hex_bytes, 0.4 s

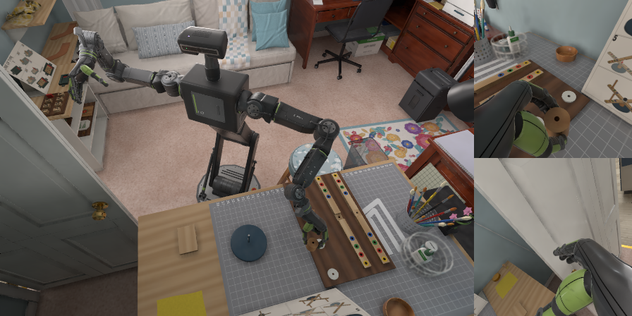R -572 583 769, 55 49 -68, -81 13 -57, 96, tips 15 -12 123, 21 106 124, 4 106 125, -13 107 122, -28 104 102. L 273 1004 326, -12 82 -56, -97 1 23, 33, tips 15 -21 124, 24 -69 125, 6 -70 126, -10 -42 56, -22 -41 51. Base. Camera 1970, -2 80 60, 100 3 0

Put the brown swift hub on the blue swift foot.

800800800800800800000800800800800800800800800800800800800800800800864C3E7126027EFAF4CD5800800800800800800800800800800800800800800800800800800
